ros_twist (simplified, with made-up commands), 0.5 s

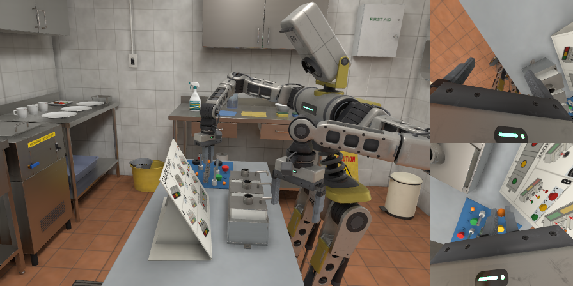R 455 -158 173, 0 0 -100, 85 53 0, 16. L 309 380 233, 1 0 -100, 55 -84 0, 110. Base. Camera 629 1033 607, -16 -94 -29, -99 16 2

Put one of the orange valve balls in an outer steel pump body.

right_twist: {linear: {x: -0.095, y: 0.272, z: 0.018}, angular: {x: 0.01, y: -0.01, z: 0.02}}
right_gripper: {position: 0.010}
left_twist: {linear: {x: 0.000, y: 0.000, z: 0.000}, angular: {x: 0.00, y: 0.00, z: 0.00}}
left_gripper: {position: 0.110}
cmd_vel: {linear: {x: 0.000, y: 0.000}, angular: {z: 0.000}}
